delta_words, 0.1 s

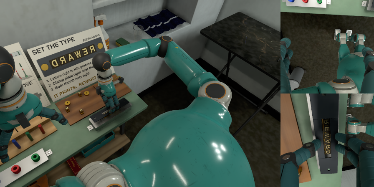R -65 714 514, 12 98 -15, 64 -20 -74, 25, tips 0 -20 146, 12 22 147, -12 22 147. L -217 459 228, 0 100 0, 76 0 65, 126, tips 0 75 145, 12 -74 147, -12 -74 147. Base. Camera 1540, 8 76 64, 99 -10 0

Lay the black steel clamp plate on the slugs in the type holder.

R down 2 tipright 1 close 15t500522490i500481494m500482494 L right 0 B500500500
